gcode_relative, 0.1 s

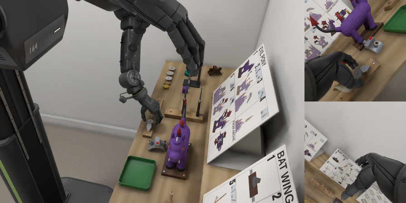R 490 -242 603, 0 0 -100, 100 0 0, 81, tips 13 -10 103, 18 89 104, 3 90 105, -11 90 102, -24 88 86. L 366 220 43, 0 0 -100, -99 17 0, 40, tips 13 -13 105, 20 -65 105, 5 -65 105, -8 -33 55, -18 -33 50. Base. Camera 555 -587 796, -17 77 -62, 97 23 2

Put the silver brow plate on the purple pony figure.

T2 G91 G1 X0.0 Y0.0 Z0.0 A0.0 B0.0 C0.0 S27.6
T2 M100 (thumb) 0.0 -6.0 0.0
T2 M100 (index) 0.0 6.0 0.0
T2 M100 (middle) 0.0 6.0 0.0
